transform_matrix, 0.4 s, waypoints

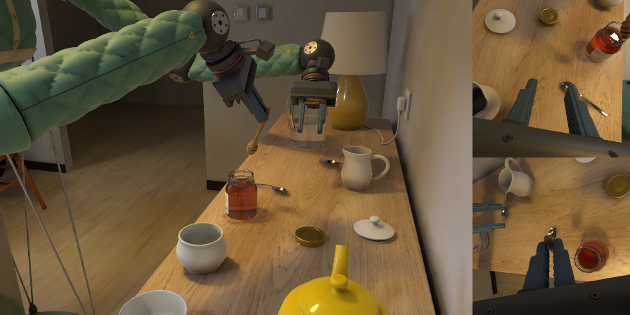R 766 37 1051, 38 45 -81, 10 -89 -44, 7. L 842 224 977, 2 -67 -74, -100 -4 0, 36. Camera 946 -720 1239, -28 90 -34, 96 29 -1
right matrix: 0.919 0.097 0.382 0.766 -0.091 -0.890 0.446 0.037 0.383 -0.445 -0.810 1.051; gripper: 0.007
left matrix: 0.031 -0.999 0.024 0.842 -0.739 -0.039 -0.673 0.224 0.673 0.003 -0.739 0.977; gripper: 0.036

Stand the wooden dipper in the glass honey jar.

right matrix: 0.802 0.377 0.464 0.737 0.219 -0.908 0.358 0.027 0.556 -0.186 -0.810 1.058; gripper: 0.000
left matrix: 0.031 -0.999 0.023 0.842 -0.738 -0.038 -0.673 0.223 0.674 0.003 -0.739 0.977
